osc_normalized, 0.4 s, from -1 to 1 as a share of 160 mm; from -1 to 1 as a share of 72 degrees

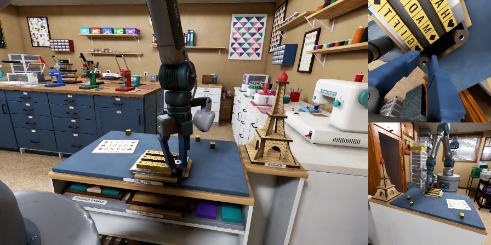R 475 -69 62, 6 -4 -100, 78 -62 7, 22. Base. Camera 11 -259 340, 89 35 -30, 38 -92 3

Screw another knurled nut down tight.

[-0.030, -0.018, -0.001, 0.009, -0.001, -0.392, 1.00, 0.000, 0.000, 0.000]
